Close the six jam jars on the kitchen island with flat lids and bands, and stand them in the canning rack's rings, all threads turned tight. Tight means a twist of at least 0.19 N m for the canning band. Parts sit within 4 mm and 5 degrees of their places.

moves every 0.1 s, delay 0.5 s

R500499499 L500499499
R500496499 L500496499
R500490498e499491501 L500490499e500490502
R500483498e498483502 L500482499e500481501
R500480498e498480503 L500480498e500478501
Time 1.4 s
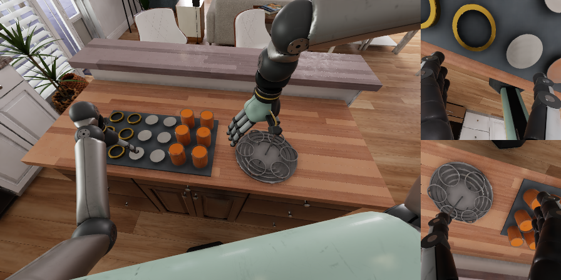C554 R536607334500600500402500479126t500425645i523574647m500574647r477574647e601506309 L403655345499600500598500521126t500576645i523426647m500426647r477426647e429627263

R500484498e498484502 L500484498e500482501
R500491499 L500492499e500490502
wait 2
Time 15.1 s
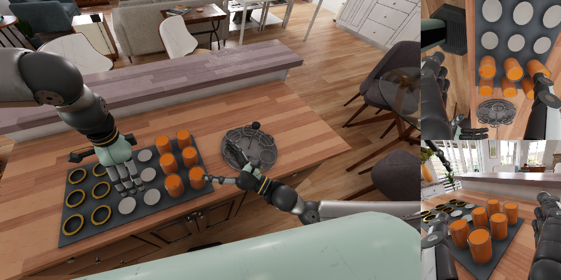C554 R509632323416500554554500584126t500425645i523574647m500574647r477574647e633593269 L443616309500600500462500593126t500576645i523426647m500426647r477426647e382521275

R498526486498500497500t500509500i500491500m500491500r500491500 L500531497t500490500i500510500m500510500r500510500
R497535482497500496500t500511500i500490500m500490500r500490500 L500542496t500489500i500511500m500510500r500510500
R497544481496500494500t500510500i500489500m500489500r500489500 L500550496t500490500i500511500m500510500r500510500
R497548483496500494500t500508500i500489500m500489500r500489500 L500554496t500492500i500511500m500511500r500511500e506531516
R498547487497500495500t500506500i500489500m500489500r500489500 L500557496t500494500i500511500m500511500r500511500e509533516
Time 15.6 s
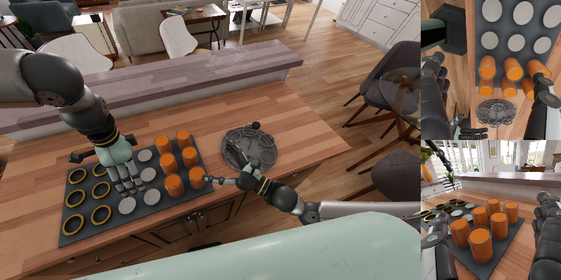C554 R509633322416501554554500584126t500425645i523573647m500573647r477573647e633593268 L443618309500600500462500593126t500575645i523427647m500427647r477427647e382521275

R499541491t500506500i500489500m500489500r500489500 L500556497t500494500i500510500m500511500r500511500
R500531495t500506500i500496500m500496500r500496500 L500551498t500494500i500504500m500504500r500504500
R500520498t500507499i500496500m500496500r500496500 L500544498t500493499i500504500m500504500r500504500
R500509499t500508499i500498500m500498500r500498500 L500531498t500492499
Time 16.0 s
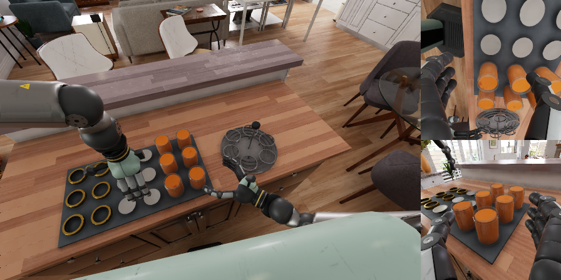C554 R509645317416507554554500584110t500435646i523563647m500563647r477563647e630599265 L443632308500600500462500593110t500565645i523438647m500437647r477437647e383531281

Rt500505500i500495500m500495500r500495500 L500520498t500495500i500506500m500505500r500505500
Rt500498500i500500499m500500499r500500499 L500509499t500502500i500501500m500501500r500501500
Rt500500499i500499500m500499500r500499500 Lt500500499m500501500r500501500
Rt500502500i500499500m500499500r500499500 Lt500498500i500500499m500501500r500501500
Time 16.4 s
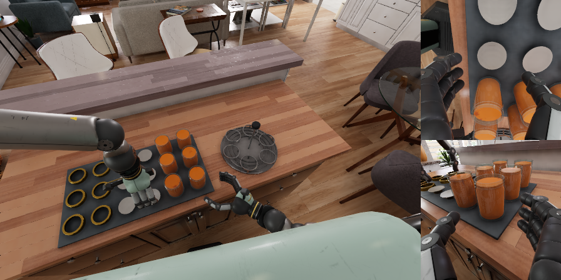C554 R508666312417513554554500584089t500443646i523549647m500549647r477549647e625607262 L443660307500600499462500593088t500557646i523451647m500450647r477450647e386546287

Rt500517499i500492500m500492500r500492500 Lt500483500i500507500m500508500r500508500
Rt500502500i500500499m500500499r500500499 Lt500498500i500499500m500499500r500499500
Rt500501500i500502500m500502500r500502500 L500499499500500501500t500499500i500498500m500498500r500498500
Ri500504500m500504500r500504500 L500503499t500502500i500499500m500499500r500499500
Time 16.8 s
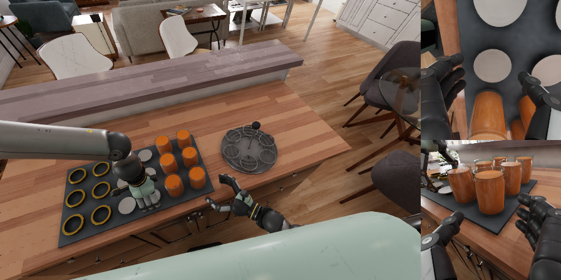C554 R508669312417513554554500584080t500449645i523546647m500546647r477546647e624608262 L443670307500600500462500593080t500551645i523454647m500454647r477454647e388553288

Rt500497500 L499508500t500498500i500503500m500503500r500503500
L498512501t500496500e498513498
L499512501t500500499i500501500m500500499r500500499e499515498
L499509499t500501500m500499500r500499500e499512498
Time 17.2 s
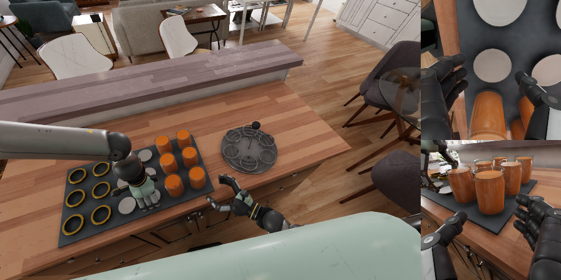C554 R508668312417513554554500584069t500456645i523543647m500543647r477543647e624608262 L443670307500600500462500593069t500544645i523457647m500457647r477457647e387553288

Lt500501500m500499500
hold
hold
hold
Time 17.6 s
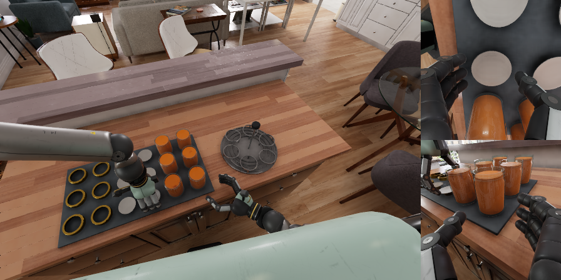C554 R508669312417513554554500584077t500452645i523546647m500546647r477546647e624608262 L443673308499600500462500593071t500545645i523456647m500457647r477457647e388556288

hold
hold
L499499498
hold
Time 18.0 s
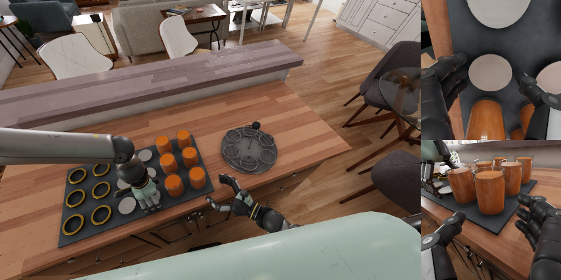C554 R508669312417513554554500584077t500452645i523546647m500546647r477546647e624608262 L443675308499600500462500593072t500546645i523456647m500456647r477456647e388559288

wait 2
Lt500497500i500503500m500503500r500503500
Lt500495500i500505500m500505500r500505500
hold
Lt500495500i500505500m500505500r500505500
Lt500499500i500501500m500501500r500501500
Lt500498500m500501500
L500494499t500497500i500501500m500502500r500501500
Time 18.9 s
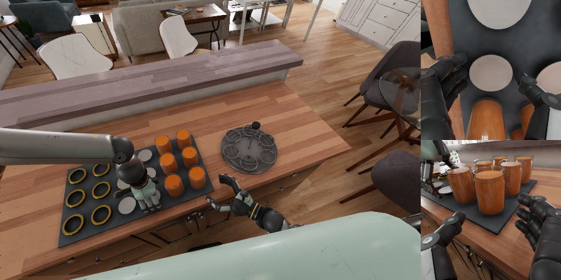C554 R508669312417513554554500584077t500452645i523546647m500546647r477546647e624608262 L442675307499600500462500593071t500545645i523457647m500456647r477456647e387559288

L500483499
L500469499m500503500
L501455499
L507450502e500468500
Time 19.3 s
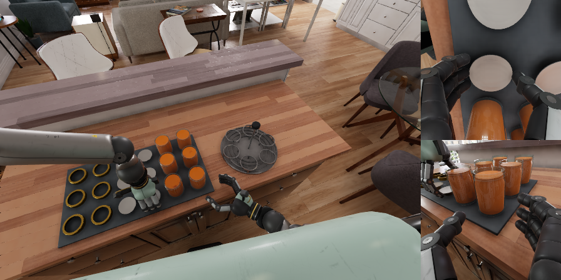C554 R508669312417513554554500584077t500452645i523546647m500546647r477546647e624608262 L442675308499600500462500593064t500542645i523462647m500460647r477461647e387559288

L516454505i500501500m500504500e510470507
L529467510e522479517
L543480517
L554490521
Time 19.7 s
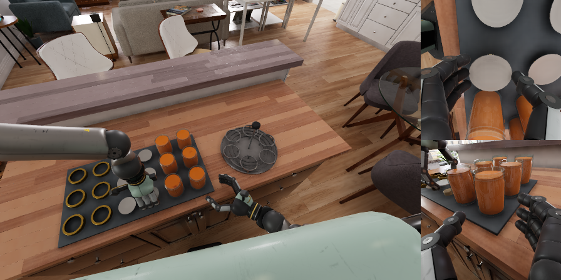C554 R508669312417513554554500584077t500452645i523546647m500546647r477546647e624608262 L443666307499600500462500593063t500541645i523462647m500460647r477461647e386555286

L559497521
L558500521
L552502518e549504520
L542502515e542503514
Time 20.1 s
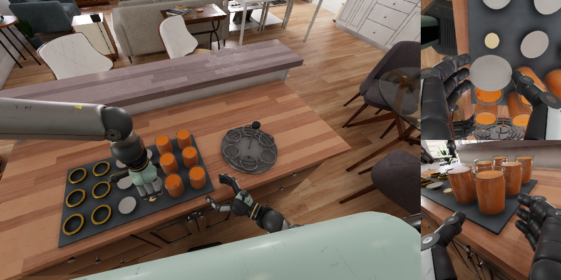C554 R508669312417513554554500584077t500452645i523546647m500546647r477546647e624608262 L452648312500600500462500593063t500541645i523463647m500460647r477462647e390543290

L530503510e530504509
L516503505
L504502501
hold
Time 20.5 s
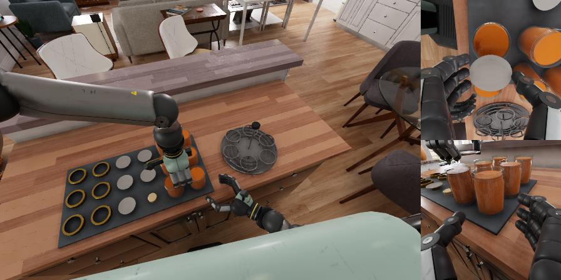C554 R508669312417513554554500584077t500452645i523546647m500546647r477546647e624608261 L476648321499600499462500593063t500541645i523463647m500460647r477462647e411544302

L499499499
hold
L500501498
L499505498
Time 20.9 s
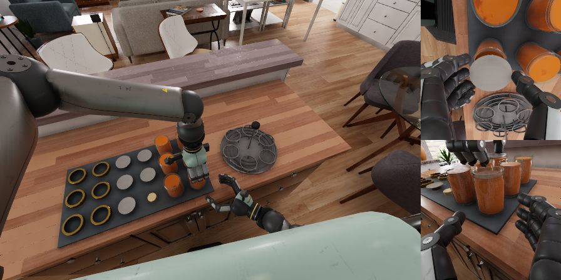C554 R508668312417513554554500584077t500452645i523546647m500546647r477546647e623608262 L487649326499600500462500593063t500541645i523463647m500460647r477462647e425545307

L499508498
L499509498
L499509497
R499499499 L499509498
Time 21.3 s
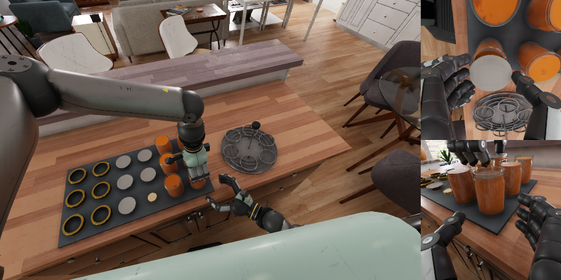C554 R508668312417513554554500584077t500452645i523546647m500546647r477546647e624608262 L488649326499600500462500593063t500541645i523463647m500460647r477462647e426545307

L499506498
L499502498
hold
hold
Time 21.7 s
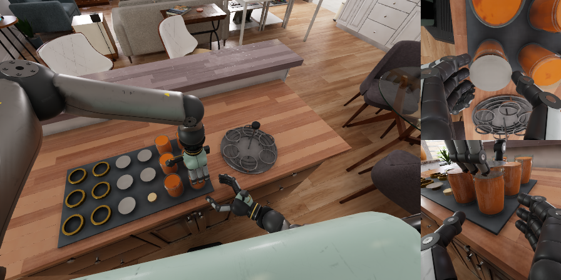C554 R508668312417513554554500584077t500452645i523546647m500546647r477546647e624608262 L488653326499600500462500593063t500541645i523463647m500460647r477462647e426547307

hold
hold
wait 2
Lt500498500m500502500
L499500499500499499500t500499500m500501500
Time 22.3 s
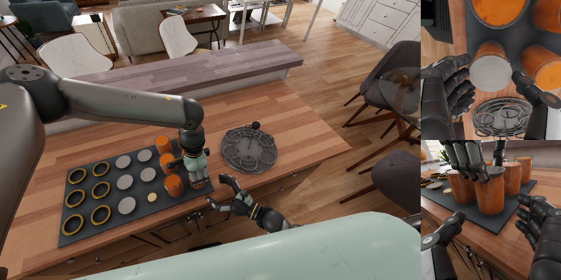C554 R508668312417513554554500584077t500452645i523546647m500546647r477546647e624608262 L488655325499600500462500593063t500541645i523463647m500460647r477462647e426549307

L499500499500498499500t500501500i500499500m500499500r500499500
L499499498500498500500m500499500
L499499498t500502500i500498500m500499500r500498500
L499499499500499500500t500502500i500498500m500498500r500497500
L499500499500498500500t500506500i500494500m500495500r500494500
L499498499t500508500i500490500m500492500r500491500
L495490497501499500500t500508500i500489500m500492500r500491500
L489482495
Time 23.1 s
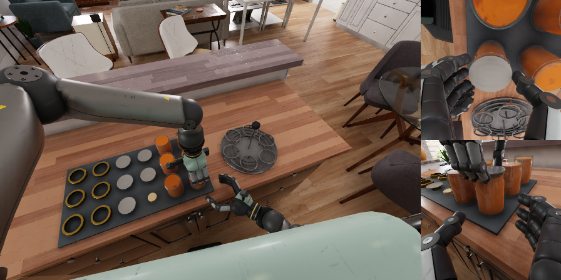C554 R508668312417513554554500584077t500452645i523546647m500546647r477546647e624608262 L488655325500600500460500592065t500542645i523463647m500459647r477461647e425550307

L474481489500498500500i500496500
L457485483500496500500
L444491479500493500500e449489480
L440498476500489500500
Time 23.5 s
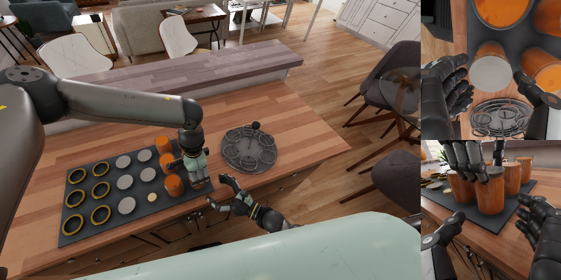C554 R508668312417513554554500584077t500452645i523546647m500546647r477546647e624608262 L487655325500600500458500591073t500546645i523458647m500455647r477456647e425550307

L439507475499486500500
L439513475499485500500
L440516476500485500500
L442518477500485500500e456509458
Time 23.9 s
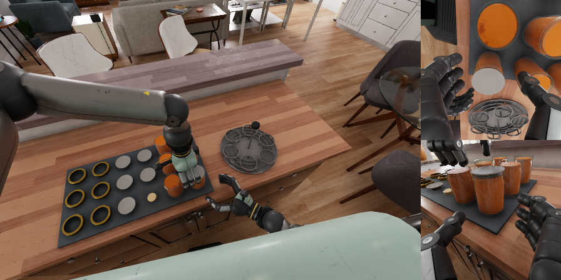C554 R508668312417513554554500584077t500452645i523546647m500546647r477546647e623608261 L476648321499600501455499589083t500551645i523450647m500450647r477450647e413545303

L441519476500484501500e459509455
Re500499504 L441517476500485501500e462509450
L440518476500486500500e464508446
L443519477500487500500e470514443
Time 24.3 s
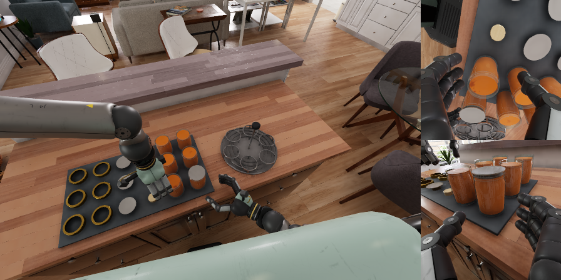C554 R508669312417513554554500584077t500452645i523546647m500546647r477546647e624608262 L451651311500600500439500579083t500551645i523450647m500450647r477450647e390546290

L445517478500491500500e478514445
L453517480500495500500
L468516487
L483516492
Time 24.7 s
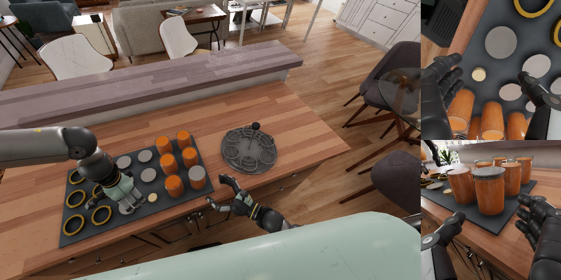C554 R508669312417513554554500584077t500452645i523546647m500546647r477546647e624608262 L425659300499600500422500563083t500551645i523450647m500450647r477450647e371550269

L494509497500500501500
L499502500
hold
hold
